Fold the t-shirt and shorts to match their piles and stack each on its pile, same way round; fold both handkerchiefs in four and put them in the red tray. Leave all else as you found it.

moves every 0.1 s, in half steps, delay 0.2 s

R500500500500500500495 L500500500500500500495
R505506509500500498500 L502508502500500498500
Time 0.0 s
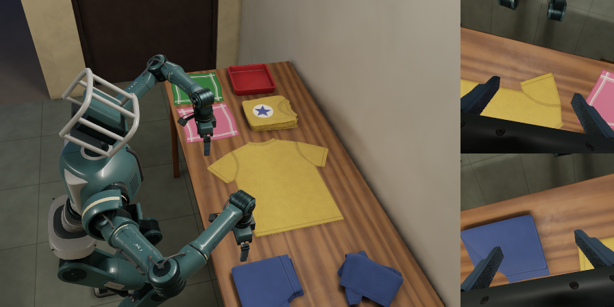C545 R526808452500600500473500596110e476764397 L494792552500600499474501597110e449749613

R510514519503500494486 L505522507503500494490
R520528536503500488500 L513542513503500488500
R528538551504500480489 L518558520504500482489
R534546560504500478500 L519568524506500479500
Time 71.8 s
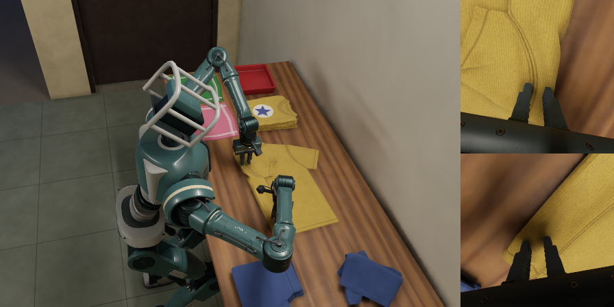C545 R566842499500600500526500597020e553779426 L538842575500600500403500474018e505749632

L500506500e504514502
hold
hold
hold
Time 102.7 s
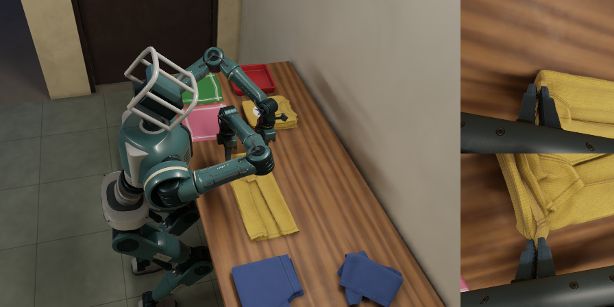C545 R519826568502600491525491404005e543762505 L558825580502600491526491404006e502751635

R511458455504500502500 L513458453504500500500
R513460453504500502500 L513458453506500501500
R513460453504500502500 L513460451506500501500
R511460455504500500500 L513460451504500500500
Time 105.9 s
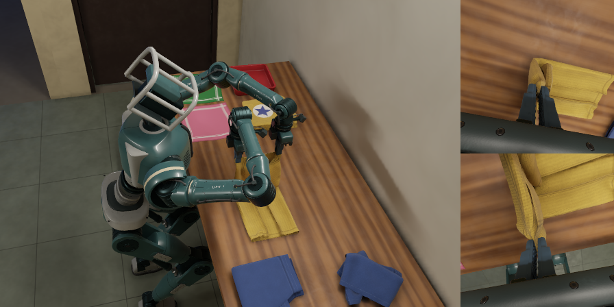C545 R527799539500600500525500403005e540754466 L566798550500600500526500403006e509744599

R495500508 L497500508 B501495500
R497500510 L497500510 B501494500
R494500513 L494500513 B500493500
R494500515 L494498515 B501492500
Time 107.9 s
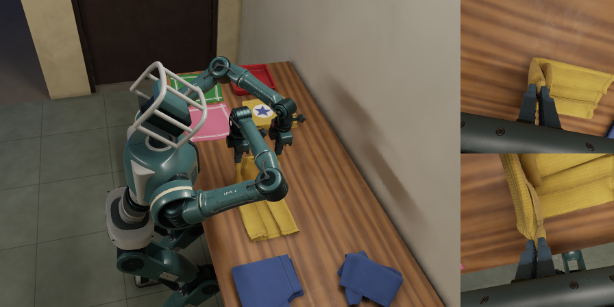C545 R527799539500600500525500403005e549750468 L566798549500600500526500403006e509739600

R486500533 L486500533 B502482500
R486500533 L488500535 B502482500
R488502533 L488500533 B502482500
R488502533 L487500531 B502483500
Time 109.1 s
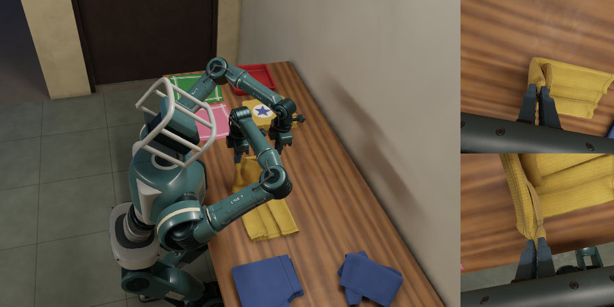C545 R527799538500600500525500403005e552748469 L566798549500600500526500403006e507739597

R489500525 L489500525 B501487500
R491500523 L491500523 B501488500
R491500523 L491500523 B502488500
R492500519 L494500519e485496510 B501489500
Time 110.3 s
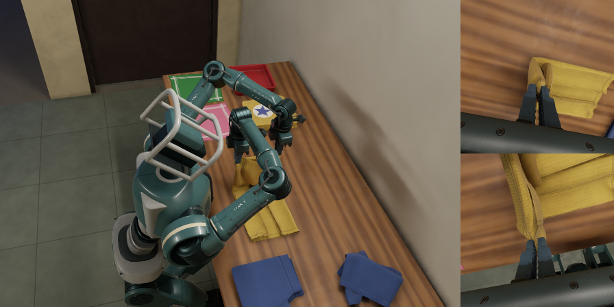C545 R527799538500600500525500403005e551748468 L566798549500600500526500403006e504739592

R500500504 L500500502 B500498500
L500500502
hold
hold
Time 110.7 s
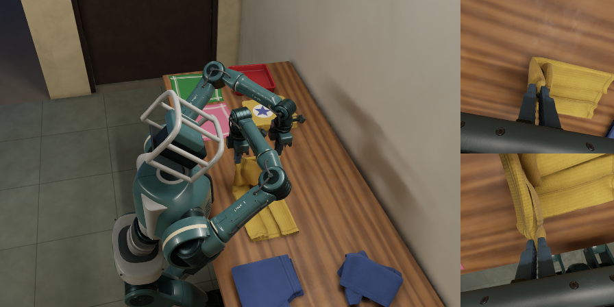C545 R527799538500600500525500403005e551748468 L566798549500600500526500403006e504740592

hold
hold
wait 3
R501504494502500500500 L503506494502500500500
R504510486506500501500 L504512486506500501500
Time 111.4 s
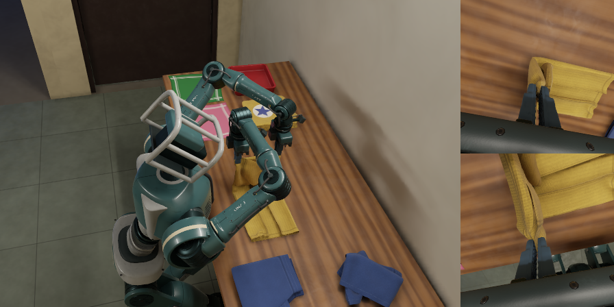C545 R527799538500600500525500403005e551748468 L566798549500600500526500403006e504740592

R509520475510500503500 L507520473510500503500
R512528467512500503500 L510526465512500503500
R513532459514500504500 L515534459514500504500
R513534457515498506500 L515536455516500504500
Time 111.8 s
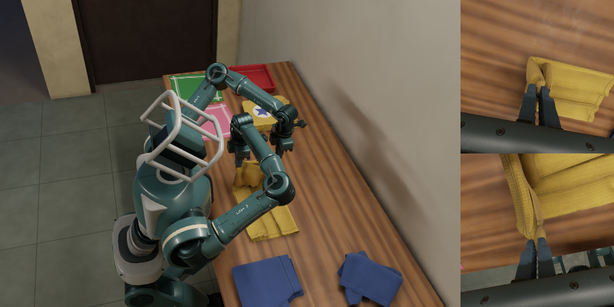C545 R528802534499600505525505403005e554749464 L567801545498600505526505404006e507739589

R513534457515498506500 L513536453516500504500
R515534457516500504500 L513536455516500504500
R513534457516500504500 L513536455516500504500
R513536455516500504500 L515536455516500504500
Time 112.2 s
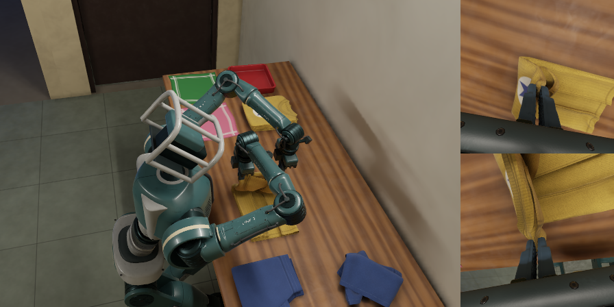C545 R531810525495599516525517405005e561754450 L570809536496599516525517405006e516739578

R515536455516500504500 L515536455516500504500
R515538457516500504500 L513538455516500504500
R513538457515500506500 L513538455514500504500
R513538457513500506500 L513540455514500504500
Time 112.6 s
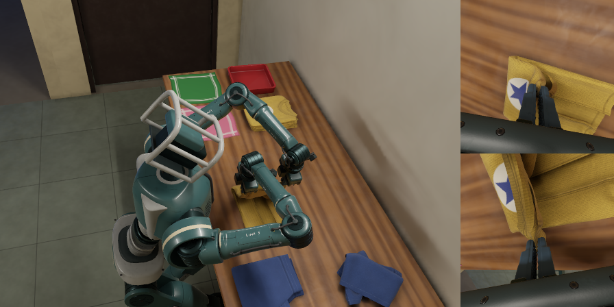C545 R534818515493596529524530408005e567763431 L573818525492595529525530408006e527743561

R513538457514500504500 L513540455514500504500
R513538457514500504500 L513540455516500504500
R513538457514500504500 L513538457514500504500
R513536459514500504500 L513536459514502504500e519548442
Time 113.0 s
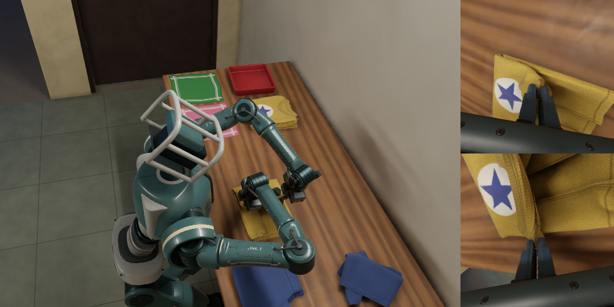C545 R536825507490592537523538411005e567769419 L575825516489592537524539411006e532748550

R510530465512500503500 L510532465512502501490e515548451
R507526471510500503500 L509528471510500501500
R506518479508500501500 L506520479506500501500
R504512486506500501500 L504512486504500500500e504520482
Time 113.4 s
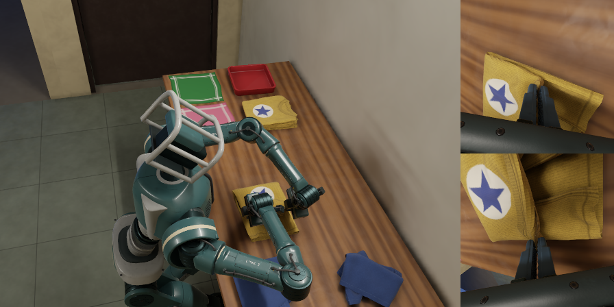C545 R538832499488588545522547415005e564778404 L577832508488588546522548415005e536758537

Le504514496
R500502498
hold
R500500500
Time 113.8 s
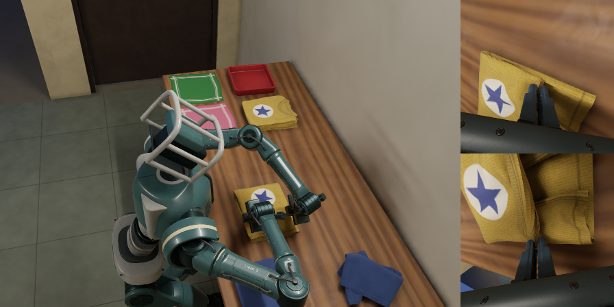C545 R539835497488587548522550416005e562781397 L578835506487587548522550416004e537763533

hold
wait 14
R501504492498500500500 L503506492498500500500
R504510486494500499500 L506512485494500499500
R506514481490500499500 L506516481490500497500
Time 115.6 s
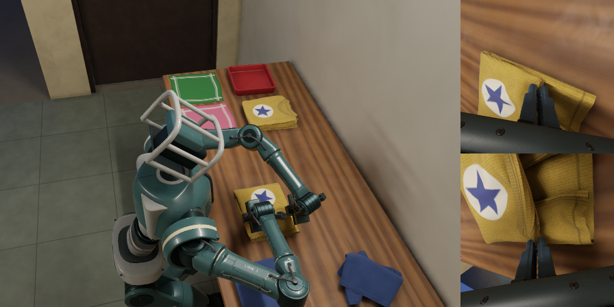C545 R539835496488587548522550416005e562781397 L578835506487587548523549416004e537763533

R506516481488500497500 L506516481488500497500
R504514482490500497500 L504514480490500497500
R504512484492500497500 L504512484492500497500
L503508490
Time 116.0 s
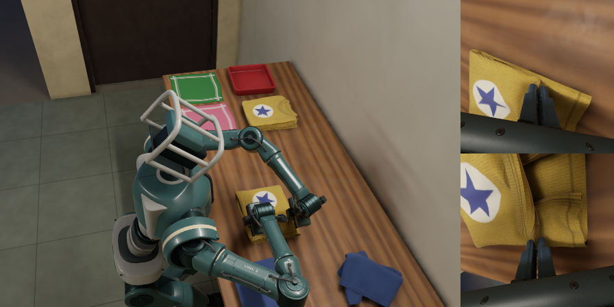C545 R540838493489590542523543413005e561781397 L579838502489590542523543413004e538765533

R500502496498500500500
hold
hold
R500500500492500499510 L500500500492500499510
R500500500486500496516 L500500498486500496516
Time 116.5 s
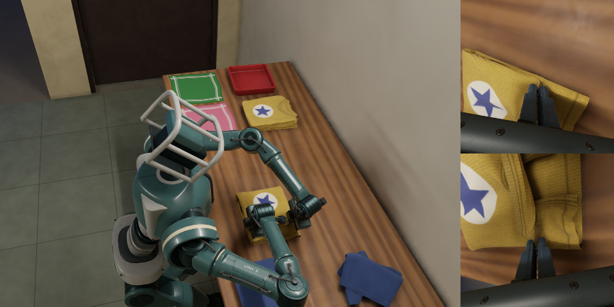C545 R540839491490591539523541412005e561781397 L580839500489591539524541412004e538766532

R500500500483500494500 L502500498483500494500
R503500494481500494500 L503500494481500494500
R505500489480500496500 L503500488479500494500
R506500481478500496500e507476523 L504500480478500496500
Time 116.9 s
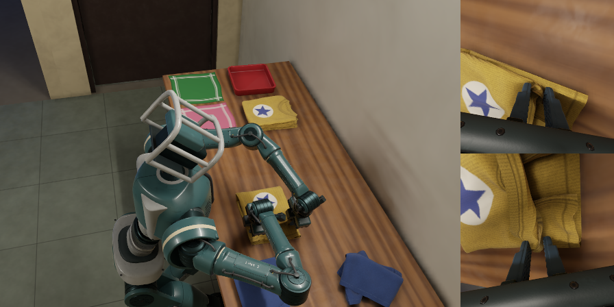C545 R540839491492595532524533409021e563778402 L580839500492594532525533409020e538764537

R509500475479500494500e504474521 L505502474478500496500e501508526
R511500471479500494500 L507502471479500494500
R511500471480500496500 L507502471483500494500
R509500471484500496500 L508500469484502496500
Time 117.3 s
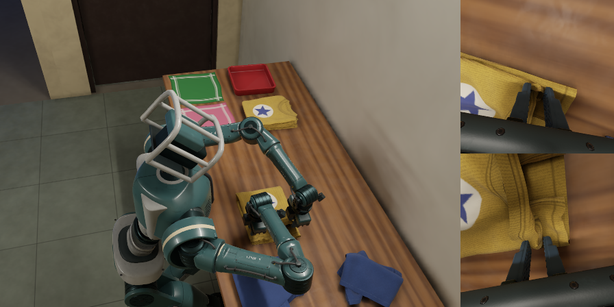C545 R541839487496598517525518405021e565774407 L581839496495598517526518405020e538764543

R510502469486500496500 L508502469486502496500
R509502471488500497500 L507502471488500497500
R509498477490500497500 L507500477490500497500
R506494483494500497503 L506494483492500499503
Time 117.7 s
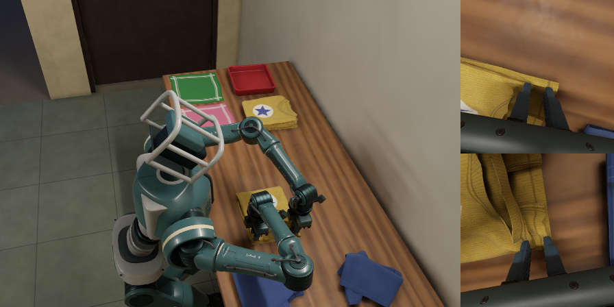C545 R544839481499600505525505403021e565771407 L582839489499600505525505403020e538766545

R503484488 L503482488
R501472492 L501472490
R501466494 L501466494
R500466496 L502468496
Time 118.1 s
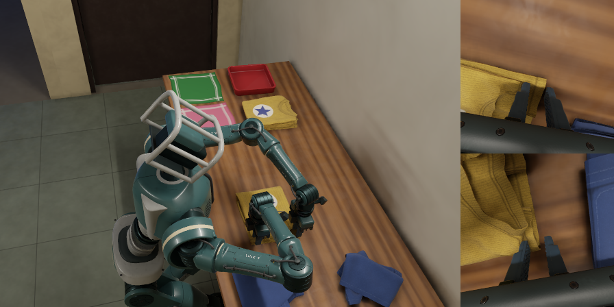C545 R545838477500600500525500403024e564770406 L583838485499600500525500403023e538766544

R500474498 L502474498
R500484498 L500482500
R500492500
hold
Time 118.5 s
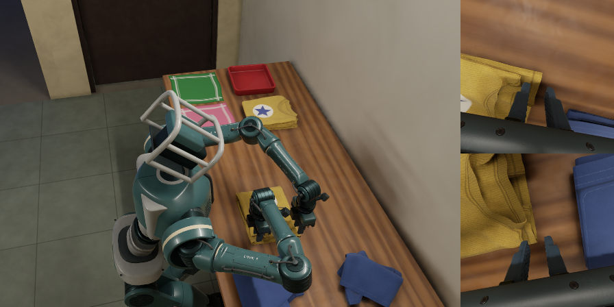C545 R545831476501600500526500403024e563767404 L584831484500600500525500403023e538763543

L500500500
hold
R500500502500500502503 L500500502500500500503
R496494514498500500500 L497496512
R493488527 L493490527498500498500
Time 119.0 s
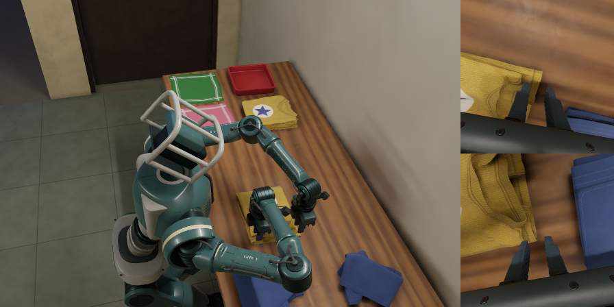C545 R545830476500600500525500403024e562766404 L584830484500600500526500403023e537763543

R489484545496500500500e514478556 L487482547
R483482559496500500505e514474576 L483480562496500500505
R480484568496500500500 L482484570496500500500
R480488572496500500503 L480490574496500500503
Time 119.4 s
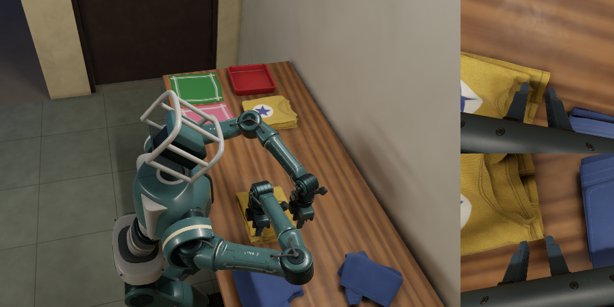C545 R544828481500600499525499403027e564764411 L582828490501600499526499403026e536760550

R480492574496500498500 L479492576496500500500
R480498574496500498503 L479496578494500499503
R480504574496500498500 L479502578494500499500
R479508576494500499503 L479508578494500499503
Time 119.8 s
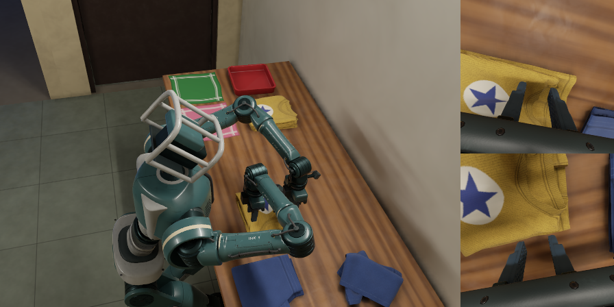C545 R540825496501600495525495403035e566760430 L578825505501600496526496403034e531757567

R479514578494500499500 L477516580494500499500
R479520578494500497500 L477522580494500499500
R480526572494500497500 L479524576494500499500
R481526566494500497503 L480524568494500499504
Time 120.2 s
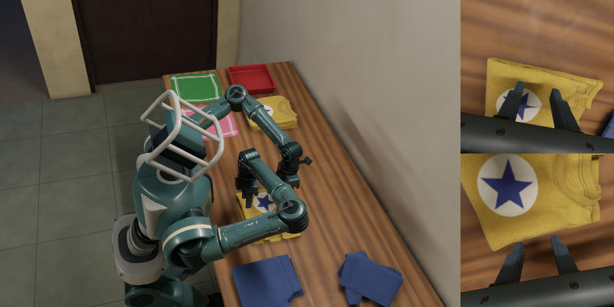C545 R536827512502600491525491404041e564761450 L574827522503600491526491404040e523758583

R486520551 L486522553496500500500
R492514533 L490514533
R498508516500500500500 L496508516
L500502504500500500500
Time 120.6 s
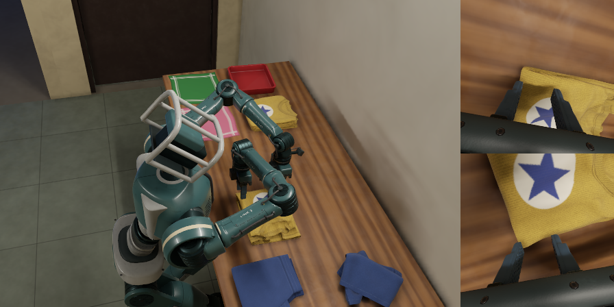C545 R532832526503599486525486404044e558764466 L570832537503599487526486404044e515762596

L500500500e500496498
Le498492498
hold
hold
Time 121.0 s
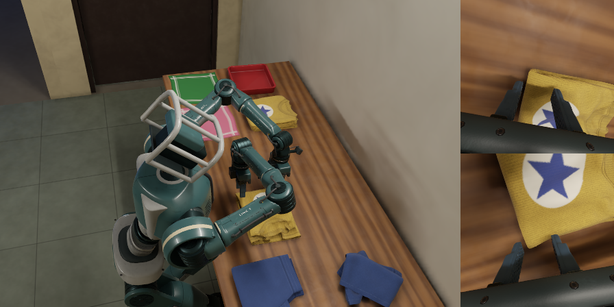C545 R531833528503599486525486404044e558765468 L569833539503599486525486404044e513763597

R500510500 L500510498
R500524502 L500522496
R498534502502500500500 L500534496502500500500
R500536504 L500536496
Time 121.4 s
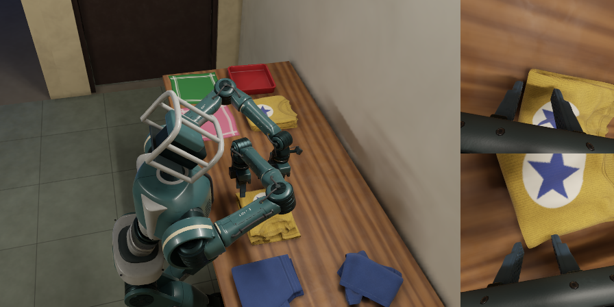C545 R532833528504599486525486404044e558765468 L569833539503599487525486404044e514762597

R500536502 L498534496
R500534504502498500500 L500530498
R500524502 L500524498502500500500
R500516500 L500516498
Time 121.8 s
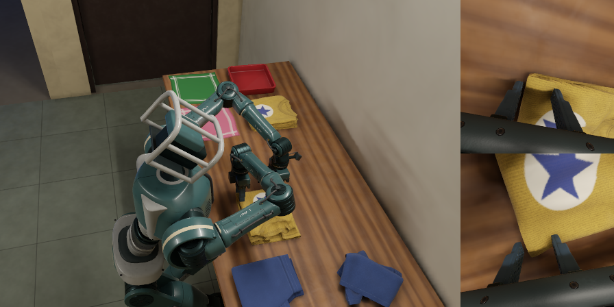C545 R531841529503599487525487404044e558769469 L569840538503599488525487404044e516765596

R500508500
hold
hold
R502504498498500500494 L500506498498500500494
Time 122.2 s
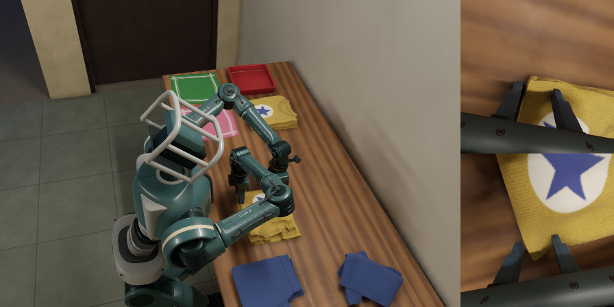C545 R531844529504599488526487404044e558770470 L569843537504599488525488404044e516766595

R503504494496502500488 L500506496496500500488
R503504492496502500500 L500506496496500500500
R503504494496500500491 L500506496496500500493
R503504494496500500500 L501506494496500500500
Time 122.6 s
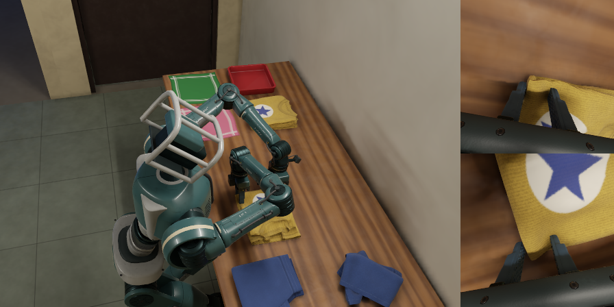C545 R531844528504599486525486404035e558770470 L570843536504599486525485404033e516767596

R501504494496500500493 L500506496496500502493
R503504492494500499500 L501506494496500500500
R503504494494500499493 L501506494496500500494
R503504492494500499500 L501506494496500500500
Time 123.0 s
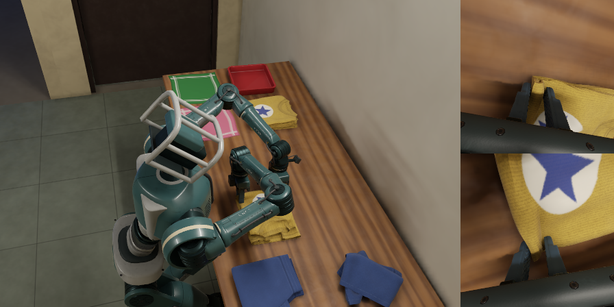C545 R532844527505598483525482405020e557770470 L570843535505598483525482405020e516768596

R501506492496500500493 L501506494496500500493
R501504492496500500493 L501504494496500500493
R501506494498500500495 L500506496498500502495
R500506496498500500495 L500506498498500502495
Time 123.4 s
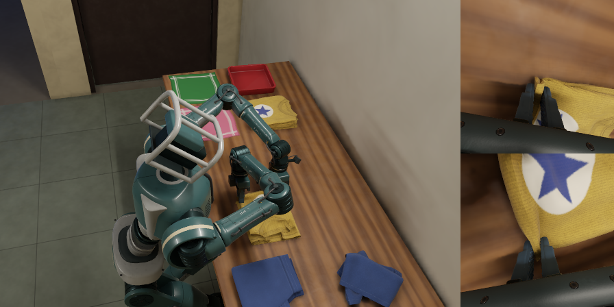C545 R532844526506598480525479405010e557770471 L570843534506598480525479406010e515768597

hold
R498508500
hold
hold
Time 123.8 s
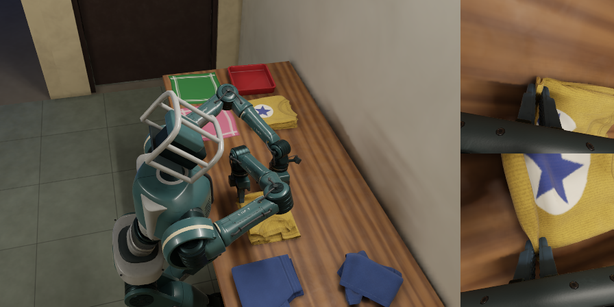C545 R532843525507597478525477406008e557769471 L571843534506597478525477406007e515769597

R498504498 L498504500
R498500496 L498498498502500500500
R501490494502500502500 L500490496
R501480492 L501480492502500500500
R501470488504500502500 L503468488504500502500
R504460486 L504458486
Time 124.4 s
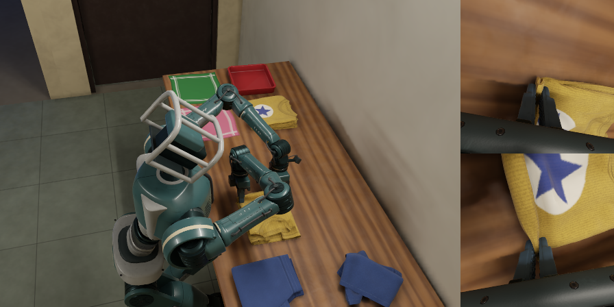C545 R532842525506598479525478406007e557769471 L570842533506598479525478406007e515768597

R504454482504500502500 L506454485504500500500
R504450480504500502500 L506450483504500500500
R504448478504500500500 L506448479506500501500
R505446476504500500500 L507446477506498501500e511462471
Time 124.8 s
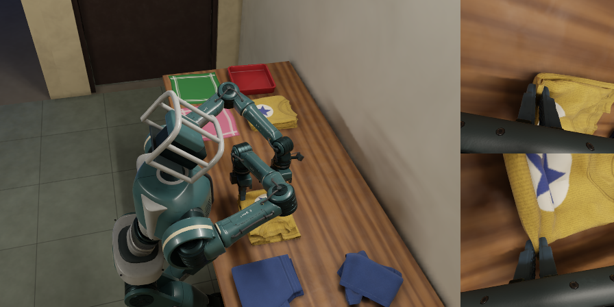C545 R533834522505598481525481405007e559764465 L571834531505598481525480405007e517764594

R507446475506500503500 L507444473506498503500
R507446471506500503500 L507446471506500503500
R508448469506500503500 L510448469506500503500
R508448469 L509448471506500501500
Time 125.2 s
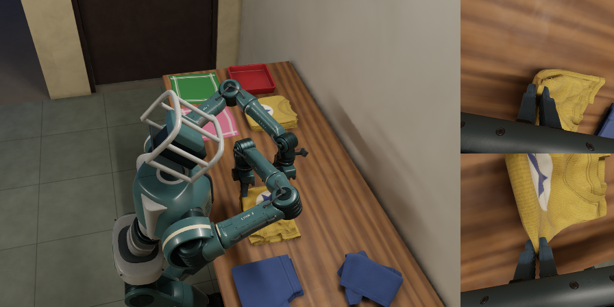C545 R534823517504599485525485404007e561758457 L572822526504599485526485405007e519757589

R508448469504500502500 L509448471506500501500
R507446471506500503500 L507446473506500501500
R507446475506500503500 L507446475506500503500
R504444478506500503500 L506444479506500503500
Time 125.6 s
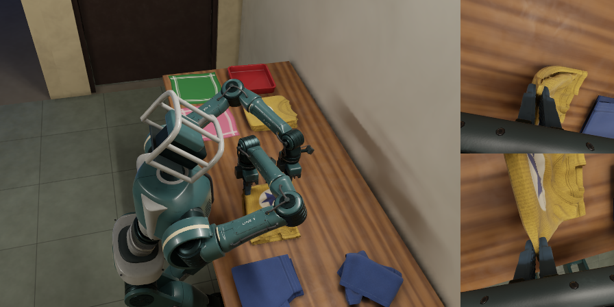C545 R536810510503599490526490404007e562752445 L574810518503599490526490404007e522750579

R504444482506500501500 L506444483506500501500
R504442484506500501500 L504442484506500501500
R501442488504500502500 L503442488506500501500
R503444490504500502500 L503442490506500501500
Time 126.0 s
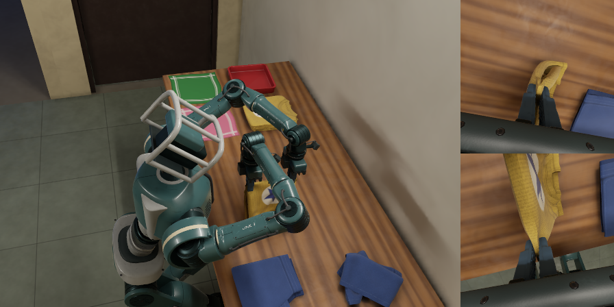C545 R537800506502600494526494404007e561749439 L575799514502600494525493404007e523746574

R501446492504500502500 L503446492
R501450492504500500500 L503450492504500502500
R500456496504500500500 L501458494504500502500
R500466498 L500466498
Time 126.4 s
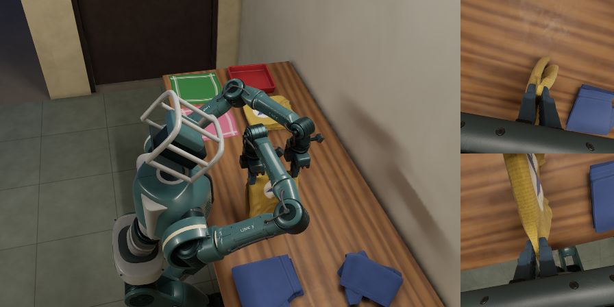C545 R538788503501600497526497403007e560745435 L576787512501600497525497403007e523741568

R500476500502500502500 L500476500502500500500
R500486500 L502486500
R500492498502500500500 L502492498502500500500
L500498500
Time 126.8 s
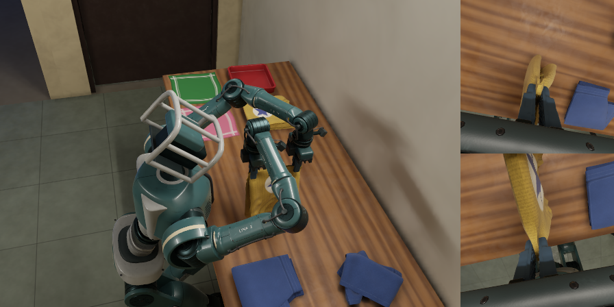C545 R538780503500600499526499403007e558743434 L576780511500600499525499403007e523738564

hold
hold
hold
hold
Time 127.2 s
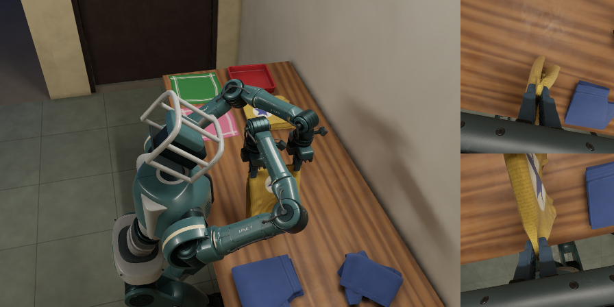C545 R538779503500600500526500403007e558742433 L576779511500600500525500403007e523738563

hold
hold
hold
hold
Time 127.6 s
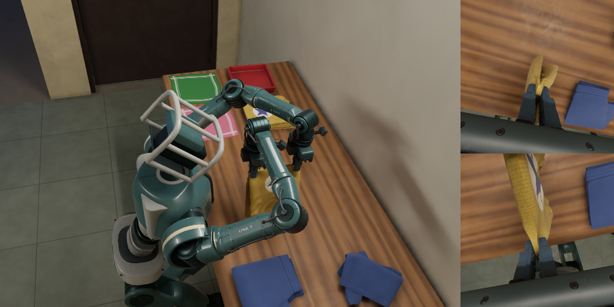C545 R538779503500600500526500403007e558742433 L576779511500600500525500403007e523738563

hold
hold
hold
hold
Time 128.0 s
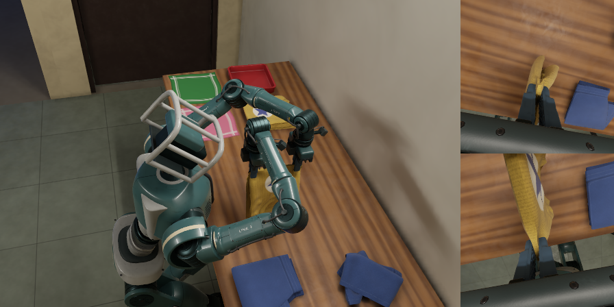C545 R538779503500600500526500403007e558742433 L576779511500600500525500403007e523738563

hold
hold
hold
hold
